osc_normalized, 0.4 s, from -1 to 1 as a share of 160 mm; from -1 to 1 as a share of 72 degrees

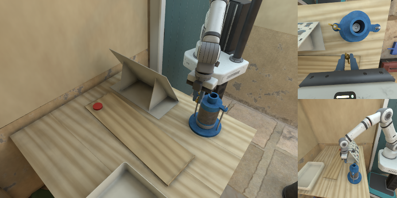R 510 366 223, 1 0 -100, -29 96 0, 15. Base. Camera 1021 757 778, -41 -62 -67, -84 55 0

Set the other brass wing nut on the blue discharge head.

[-0.418, 0.374, 0.010, -0.003, -0.002, 0.101, 1.00, 0.000, 0.000, 0.000]
